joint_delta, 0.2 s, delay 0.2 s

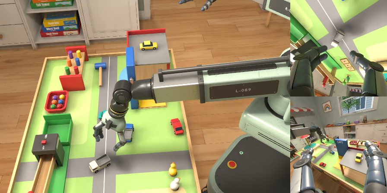R joints 14 87 95 83 -91 5, 602 -62 1015, 22 97 -13, 96 -24 -13, 126, tips 0 -75 146, 12 74 147, -12 74 147. L joints 39 82 120 -9 -64 -26, 502 583 769, 15 31 -94, -97 -14 -21, 57, tips 0 38 145, 12 -36 146, -12 -36 146. Torso joints 563. Camera -73 957 1681, 49 -50 -71, -74 -67 -4

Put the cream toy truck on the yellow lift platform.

L485431524444598341501t500500500i500499500m500499500
